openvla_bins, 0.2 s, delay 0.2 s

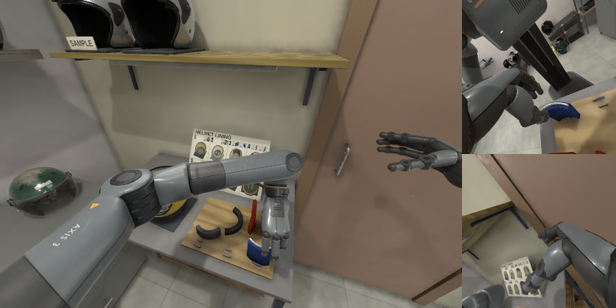R 384 -6 413, -87 -5 50, 43 -58 69, 96, tips 17 -13 122, 29 106 123, 6 107 125, -18 107 121. L 101 249 478, -1 88 48, 9 -48 87, 38, tips 17 -19 123, 26 -74 125, 6 -73 124, -13 -40 66. Base. Camera 607, 0 -83 -55

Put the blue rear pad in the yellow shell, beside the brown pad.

128 128 128 128 128 128 255 128 128 128 128 128 128 128 128 128 128 128 128 128 129 129 128 128 128 97 128 126 128 128 130 128 128 130 128 128 128 128 128 128 128
